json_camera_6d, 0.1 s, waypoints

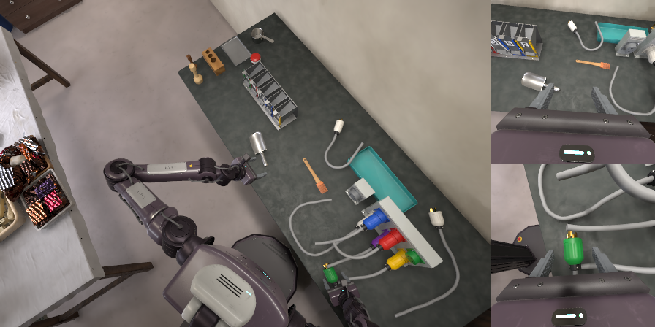R 387 504 1171, -5 -19 98, 93 -35 -2, 74. L 56 15 1166, 66 -14 74, 53 79 -32, 74. Base. Camera 1393, -13 -30 -94
{"right": {"position": [0.387, 0.504, 1.171], "rotation": [-0.351, -0.915, -0.198, 0.935, -0.354, -0.024], "gripper": 0.074}, "left": {"position": [0.056, 0.015, 1.166], "rotation": [0.537, -0.603, -0.590, 0.528, 0.786, -0.322], "gripper": 0.074}, "base": [0.000, 0.000, 0.000]}

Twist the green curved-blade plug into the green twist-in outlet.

{"right": {"position": [0.387, 0.506, 1.175], "rotation": [-0.351, -0.916, -0.195, 0.935, -0.353, -0.025], "gripper": 0.074}, "left": {"position": [0.056, 0.014, 1.166], "rotation": [0.535, -0.604, -0.590, 0.528, 0.785, -0.325], "gripper": 0.074}, "base": [0.000, 0.000, 0.000]}
